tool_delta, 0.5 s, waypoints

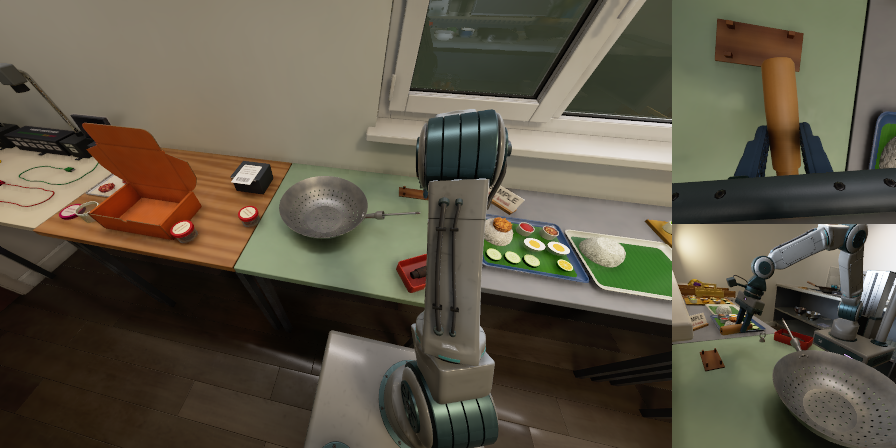R 341 533 606, 16 96 24, 99 -16 -2, 30. Base. Camera 635, 0 75 66, 100 0 0

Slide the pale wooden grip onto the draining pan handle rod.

R431500440466512606490 B500500500
